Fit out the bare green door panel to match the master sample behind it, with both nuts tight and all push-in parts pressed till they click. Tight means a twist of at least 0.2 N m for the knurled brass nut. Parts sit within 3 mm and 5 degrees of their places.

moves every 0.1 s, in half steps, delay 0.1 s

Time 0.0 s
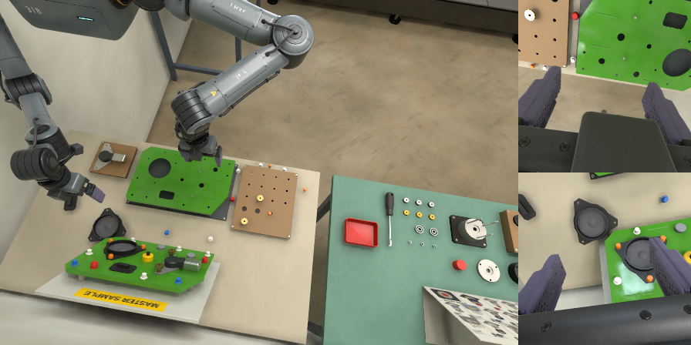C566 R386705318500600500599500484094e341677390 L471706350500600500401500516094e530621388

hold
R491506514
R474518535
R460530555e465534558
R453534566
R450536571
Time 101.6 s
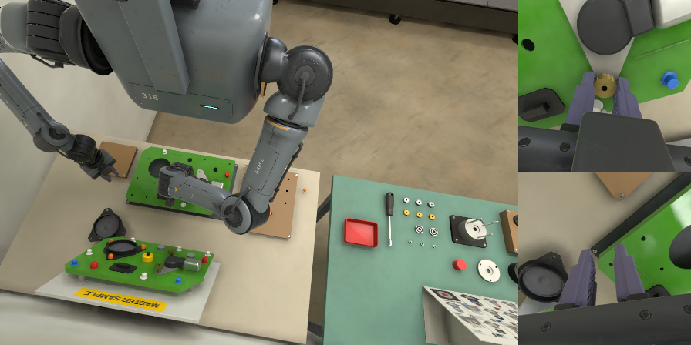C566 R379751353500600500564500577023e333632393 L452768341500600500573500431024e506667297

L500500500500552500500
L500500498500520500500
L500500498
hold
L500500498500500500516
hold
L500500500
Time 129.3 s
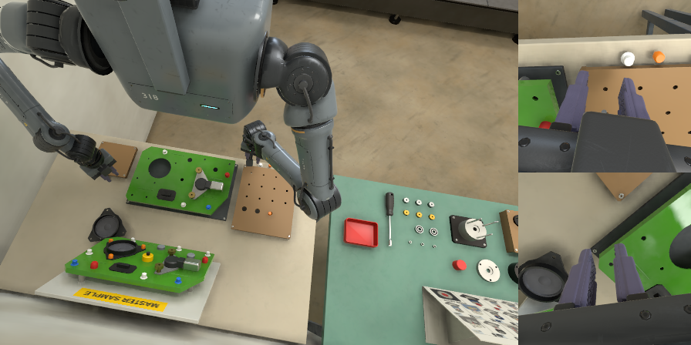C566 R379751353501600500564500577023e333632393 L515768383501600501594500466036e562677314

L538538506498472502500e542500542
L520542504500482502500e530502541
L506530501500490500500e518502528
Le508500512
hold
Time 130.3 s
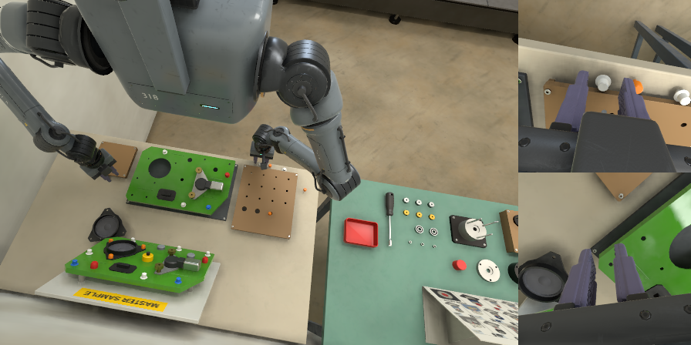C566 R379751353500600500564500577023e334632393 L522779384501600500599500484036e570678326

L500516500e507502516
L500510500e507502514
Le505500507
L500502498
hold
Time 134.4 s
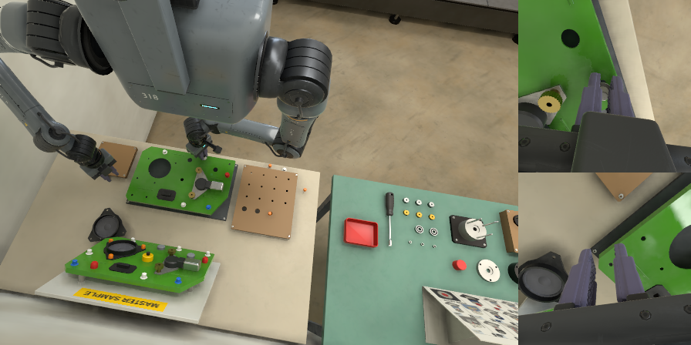C566 R379751353500600500564500577023e333632393 L460769385500600501563500577011e540689361

L500514500
L502514500
L500512500
L500512500
L502510500
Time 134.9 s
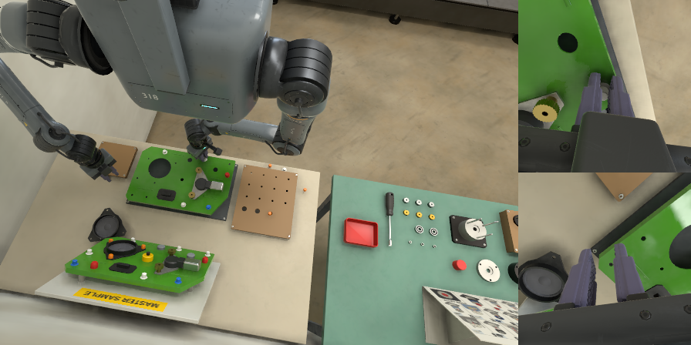C566 R379751353500600500564500577023e334632393 L459772385500600501563500577011e539689363

hold
hold
L502504500500500500516
L502500500
hold
hold
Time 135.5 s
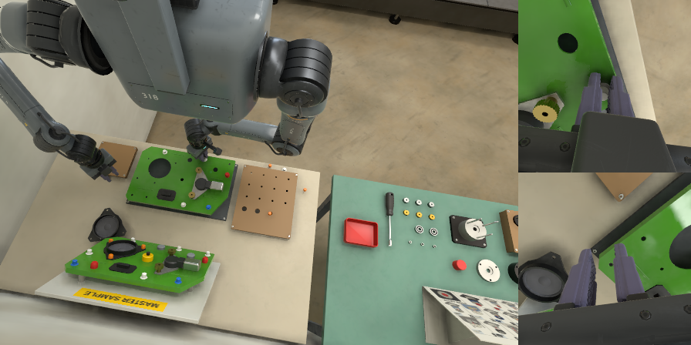C566 R379751353500600500564500577023e333632393 L459772385500600500563500577011e539689362

hold
hold
hold
L500494500500502500500
L506470499500506500500
L521450498500512500500
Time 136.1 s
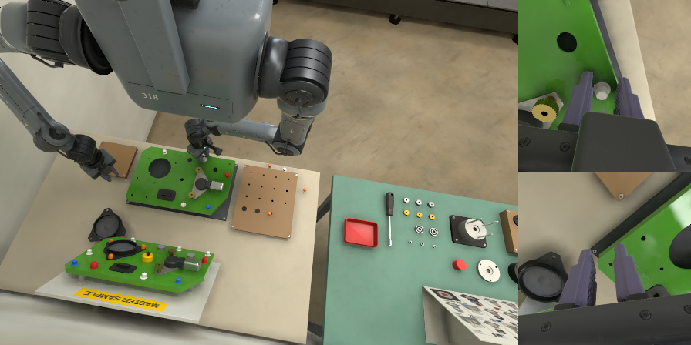C566 R379751353500600500564500577023e333632393 L460771385500600501564500577027e540689362

L554456495500522500500
L587476494500530498500
L602494493500532498500
L600504493500532500500
L599506494500532500500e576474467
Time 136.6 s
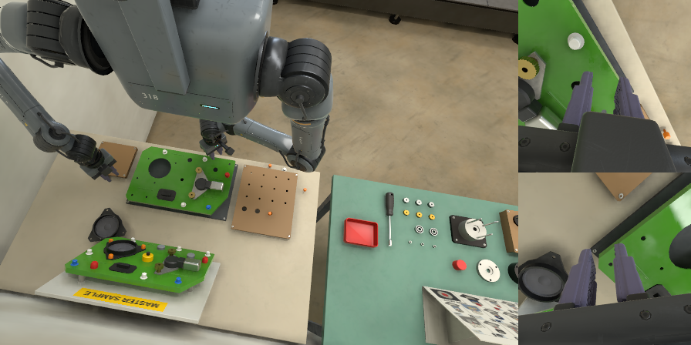C566 R379751353501600500564500577023e333632393 L477763384500600501579500561027e553688348

L601508495500532500500
L601508495500530500500
L598510490500530500500
L598508492500532500500
L599508494500532500500
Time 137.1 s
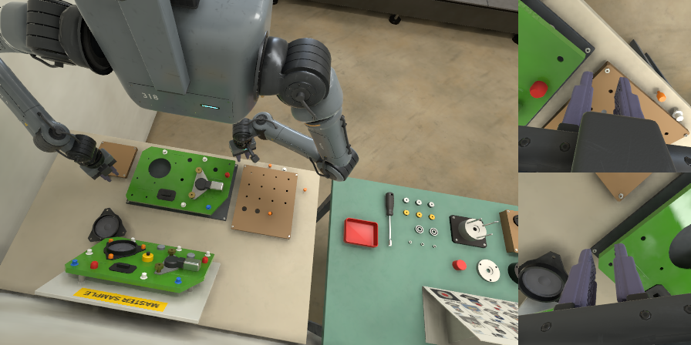C566 R379751353501600500564500577023e333632393 L507765382500600501595500532027e576677336

L599508494500532500500e563454493
L599508494500530500500e574446518
L601510497500530500500e573442524
L598514492498532500500e558446508
L590524492500530500500e540456504
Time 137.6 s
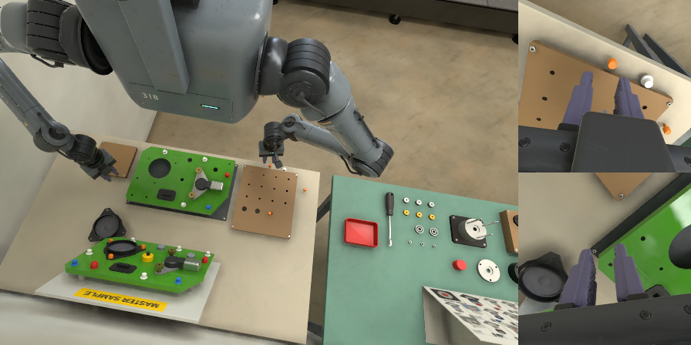C566 R379751353501600500564500577023e333632393 L535767380500600501600500502027e594662337

L575536495500528500500e529468508
L547538498500518500500
L516536499500508500500
L500522498
hold
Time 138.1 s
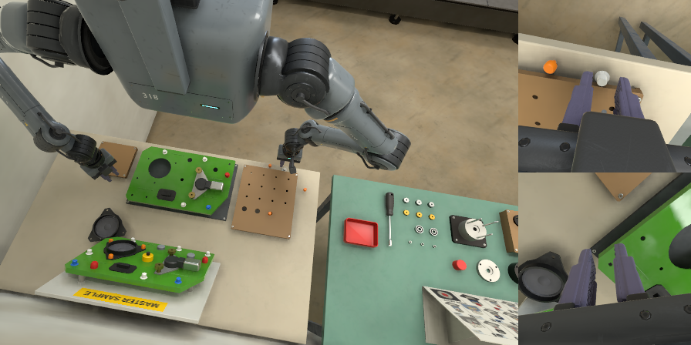C566 R379751353500600500564500577023e334632393 L548777379500600500599500484027e596660338

L502500500500500500500
hold
hold
L498506500
L498514500
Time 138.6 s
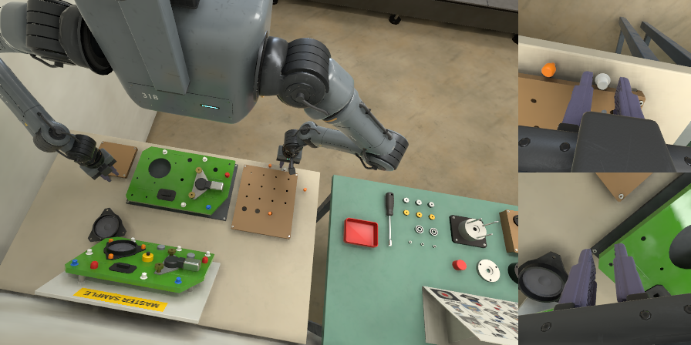C566 R379751353500600500564500577023e334632393 L548777379500600500599500484027e596660338

L498518502
L500520502
L500516500
L500510498
hold
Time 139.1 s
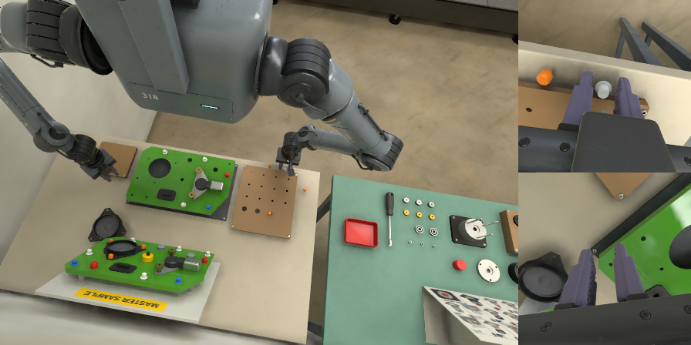C566 R379751353500600500564500577023e334632393 L548782379500600500599500484027e594662339

L500502500
hold
hold
L500500500500500500472
hold
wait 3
